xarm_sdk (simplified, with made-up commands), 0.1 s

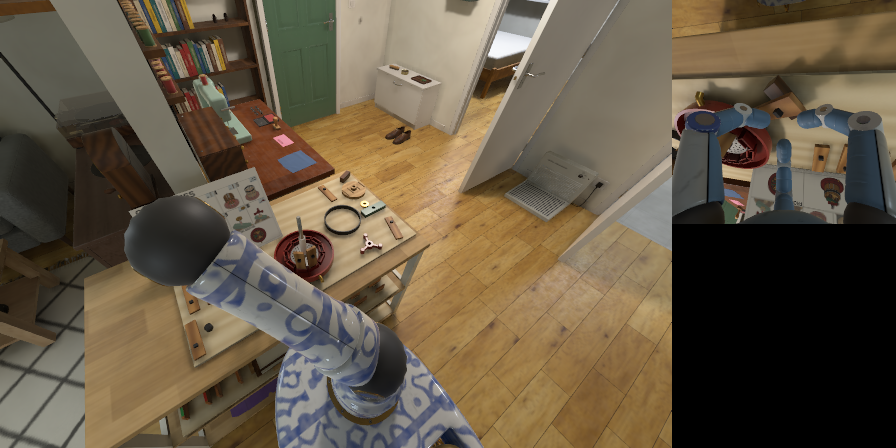R 403 77 96, 14 -18 -97, 57 82 -7, 34, tips 0 -25 133, 21 12 133, -22 12 133. Base. Camera 5 108 853, 55 -36 -75, -55 -83 0
arm.set_servo_cartesian([403.1, 76.8, 95.6, -175.8, 12.5, 145.8])
arm.set_gripper_position(203)
arm.move_thumb(0.0, -25.3, 132.7)
arm.move_index(21.3, 12.4, 133.1)
arm.move_middle(-21.5, 12.5, 132.7)
base.move(0.0, 0.0, 0.0)

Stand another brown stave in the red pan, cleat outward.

arm.set_servo_cartesian([397.7, 83.1, 95.1, -166.5, 20.0, 160.9])
arm.set_gripper_position(202)
arm.move_thumb(0.0, -25.2, 132.7)
arm.move_index(20.8, 12.7, 132.9)
arm.move_middle(-21.6, 12.6, 132.6)
